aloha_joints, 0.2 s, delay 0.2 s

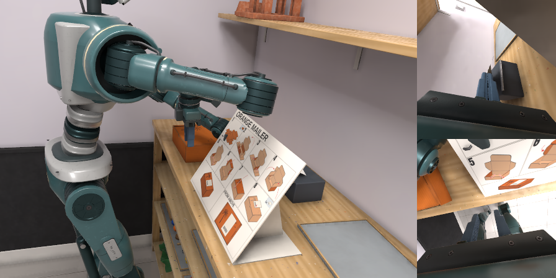R joints 82 37 -97 136 72 -84 112, 295 -92 983, 8 5 -100, -22 -97 -7, 33. L joints 55 0 -88 59 32 8 -62, 537 -223 953, 40 -90 -15, -9 12 -99, 0. Torso joints 478. Base. Camera -179 -1024 1408, 47 80 -37, 88 -48 8
[0.961, 0.004, -1.534, 1.022, 0.553, 0.144, -1.090, 0.00, 1.424, 0.652, -1.687, 2.366, 1.255, -1.473, 1.955, 0.30, 0.478, 0.000, 0.000, 0.000]

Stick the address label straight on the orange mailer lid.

[0.987, 0.240, -1.517, 1.294, 0.705, 0.179, -1.157, 0.00, 1.425, 0.653, -1.686, 2.367, 1.257, -1.475, 1.955, 0.30, 0.477, 0.000, 0.000, 0.000]
